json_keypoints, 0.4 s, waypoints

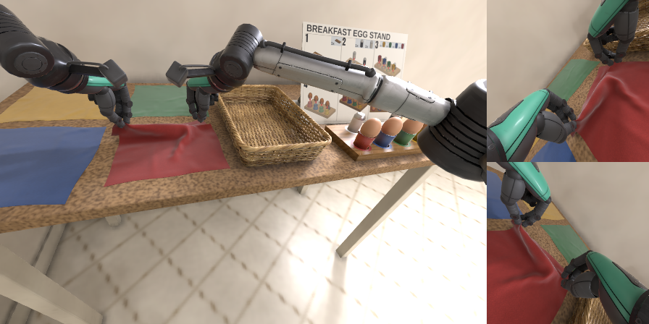R 702 -83 861, 18 -1 -98, 92 37 16, 0, tips 17 47 124, 24 61 126, 6 51 125, -10 40 66, -21 39 60. L 708 96 860, 19 0 -98, -91 37 -17, 0, tips 18 -38 123, 24 -50 124, 6 -43 124, -10 -43 56, -22 -42 51. Base. Head -18 20. Camera 251 -29 1106, 71 -29 -65, -29 -95 11
{"right": {"points": [680.6, -81.7, 979.1, 692.6, -86.7, 859.4, 710.9, -79.3, 862.6], "thumb": [17.4, 46.6, 123.9], "index": [23.6, 61.4, 125.6], "middle": [5.9, 51.0, 124.9], "ring": [-10.0, 40.5, 65.9], "little": [-21.0, 39.3, 59.6]}, "left": {"points": [685.1, 95.8, 977.6, 698.5, 99.7, 858.0, 716.7, 92.3, 861.5], "thumb": [18.5, -37.6, 123.4], "index": [24.1, -50.2, 123.9], "middle": [5.9, -43.0, 123.6], "ring": [-10.0, -42.8, 55.7], "little": [-22.3, -41.6, 50.5]}, "base": [0.0, 0.0, 0.000], "head": [-0.314, 0.351]}

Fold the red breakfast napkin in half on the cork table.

{"right": {"points": [662.9, -81.4, 981.0, 679.7, -85.9, 861.9, 697.9, -78.5, 865.8], "thumb": [15.5, 43.0, 124.9], "index": [23.8, 51.4, 125.7], "middle": [5.9, 51.0, 125.4], "ring": [-10.0, 40.5, 66.2], "little": [-20.7, 39.5, 59.9]}, "left": {"points": [668.7, 96.9, 979.4, 686.4, 100.6, 860.4, 704.5, 93.1, 864.5], "thumb": [18.2, -58.7, 114.6], "index": [20.7, -42.3, 120.3], "middle": [4.4, -34.9, 118.3], "ring": [-10.0, -42.6, 55.8], "little": [-21.6, -42.2, 51.1]}, "base": [0.2, 0.4, -0.001]}
